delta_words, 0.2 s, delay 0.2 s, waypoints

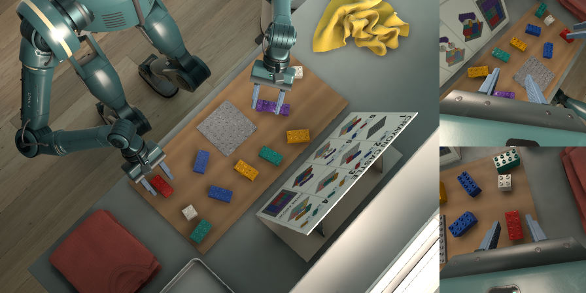R -191 1661 443, 40 82 -41, -71 -1 -71, 54. L 100 1566 632, -16 79 -60, -96 0 26, 54. Base. Camera 1711, -2 95 31, 100 2 0

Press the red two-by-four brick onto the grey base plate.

R down 18 away 1 tipaway 0 close 34 L right 0 tipaway 0 B500500500
